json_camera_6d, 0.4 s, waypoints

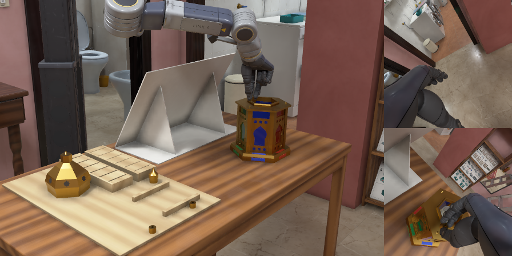R 171 -96 1368, -1 95 32, 49 -27 83, 6, tips 15 36 124, 24 56 125, 6 57 125, -10 43 55, -22 42 51. L -97 -525 2113, -1 94 33, -48 28 -83, 96, tips 15 12 123, 21 -106 124, 4 -106 125, -13 -107 122, -28 -104 102. Base. Camera 553, 1 -94 -33
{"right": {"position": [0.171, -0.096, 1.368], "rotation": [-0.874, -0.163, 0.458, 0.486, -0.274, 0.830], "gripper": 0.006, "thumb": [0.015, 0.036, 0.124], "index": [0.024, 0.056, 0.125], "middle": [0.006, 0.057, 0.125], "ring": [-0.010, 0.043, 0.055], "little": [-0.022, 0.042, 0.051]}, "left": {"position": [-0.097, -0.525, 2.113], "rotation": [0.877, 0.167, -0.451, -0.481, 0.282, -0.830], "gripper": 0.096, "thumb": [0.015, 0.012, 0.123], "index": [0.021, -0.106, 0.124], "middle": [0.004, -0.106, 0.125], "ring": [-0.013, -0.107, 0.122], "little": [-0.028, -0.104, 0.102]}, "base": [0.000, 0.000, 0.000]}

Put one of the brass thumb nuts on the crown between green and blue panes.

{"right": {"position": [0.170, -0.087, 1.373], "rotation": [-0.873, -0.165, 0.459, 0.488, -0.278, 0.827], "gripper": 0.000, "thumb": [0.018, 0.054, 0.118], "index": [0.022, 0.047, 0.122], "middle": [0.006, 0.049, 0.122], "ring": [-0.010, 0.043, 0.055], "little": [-0.021, 0.040, 0.052]}, "left": {"position": [-0.098, -0.525, 2.112], "rotation": [0.872, 0.175, -0.457, -0.489, 0.287, -0.823], "gripper": 0.096, "thumb": [0.015, 0.012, 0.123], "index": [0.021, -0.106, 0.124], "middle": [0.004, -0.106, 0.125], "ring": [-0.013, -0.107, 0.122], "little": [-0.028, -0.104, 0.102]}, "base": [0.000, 0.000, 0.000]}
